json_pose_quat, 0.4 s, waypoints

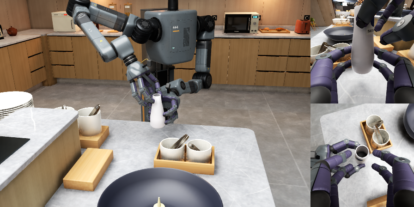R 460 -431 219, 47 26 -84, 47 -88 0, 56, tips 22 -37 176, 22 38 176, -22 37 176, -22 -38 176. L 475 -409 132, 52 -82 -23, -85 -53 0, 50, tips 22 35 175, 22 -34 175, -22 -37 175, -22 38 175. Camera 1478 -1106 666, -77 52 -36, 57 82 -2
{"right": {"position": [0.460, -0.431, 0.219], "rotation": [0.070, -0.930, -0.235, -0.273], "gripper": 0.056, "thumb": [0.022, -0.037, 0.176], "index": [0.022, 0.038, 0.176], "middle": [-0.022, 0.037, 0.176], "ring": [-0.022, -0.038, 0.176]}, "left": {"position": [0.475, -0.409, 0.132], "rotation": [0.300, 0.687, -0.379, 0.543], "gripper": 0.050, "thumb": [0.022, 0.035, 0.175], "index": [0.022, -0.034, 0.175], "middle": [-0.022, -0.037, 0.175], "ring": [-0.022, 0.038, 0.175]}}

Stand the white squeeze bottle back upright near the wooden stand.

{"right": {"position": [0.460, -0.431, 0.220], "gripper": 0.031, "thumb": [0.022, -0.024, 0.176], "index": [0.022, 0.024, 0.176], "middle": [-0.022, 0.024, 0.176], "ring": [-0.022, -0.024, 0.176]}, "left": {"gripper": 0.035, "thumb": [0.022, 0.009, 0.166], "index": [0.023, 0.001, 0.163], "middle": [-0.021, 0.004, 0.160], "ring": [-0.021, -0.005, 0.157]}}
